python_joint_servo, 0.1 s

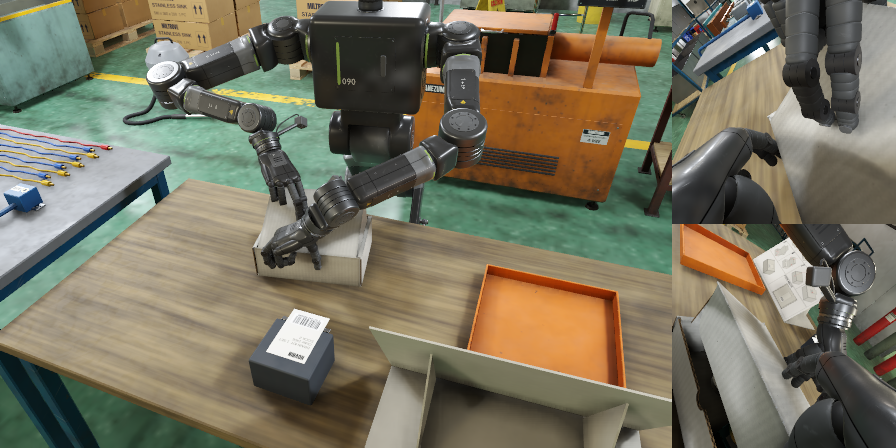R joints 68 58 -86 131 41 -48 42, 391 -107 128, 12 11 -99, 73 67 16, 92, tips 16 -5 125, 24 102 125, 6 101 126, -10 40 66, -21 39 60. L joints 75 10 -88 59 107 -55 -45, 511 -68 63, -10 -2 -99, -8 100 -1, 86, tips 15 3 124, 23 -97 125, 6 -97 125, -10 -40 66, -21 -39 60. Torso joints 305. Base. Camera 1300 259 778, -78 -22 -59, -25 97 -4
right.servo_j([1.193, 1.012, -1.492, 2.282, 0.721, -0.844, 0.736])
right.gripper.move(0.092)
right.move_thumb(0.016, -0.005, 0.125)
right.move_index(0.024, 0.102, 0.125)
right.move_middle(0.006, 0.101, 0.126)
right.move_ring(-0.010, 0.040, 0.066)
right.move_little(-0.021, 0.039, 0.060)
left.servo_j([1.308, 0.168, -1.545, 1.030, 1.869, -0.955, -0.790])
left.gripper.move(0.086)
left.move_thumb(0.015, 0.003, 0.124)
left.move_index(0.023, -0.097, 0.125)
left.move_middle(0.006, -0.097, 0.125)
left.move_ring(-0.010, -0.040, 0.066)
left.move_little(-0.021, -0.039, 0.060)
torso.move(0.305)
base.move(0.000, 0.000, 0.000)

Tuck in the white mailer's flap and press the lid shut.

right.servo_j([1.152, 1.033, -1.492, 2.284, 0.667, -0.790, 0.743])
right.gripper.move(0.077)
right.move_thumb(0.012, 0.001, 0.126)
right.move_index(0.024, 0.099, 0.126)
right.move_middle(0.006, 0.100, 0.125)
left.servo_j([1.308, 0.167, -1.545, 1.033, 1.871, -0.960, -0.797])
left.gripper.move(0.085)
left.move_thumb(0.014, 0.003, 0.125)
left.move_index(0.027, -0.097, 0.125)
left.move_little(-0.021, -0.040, 0.060)
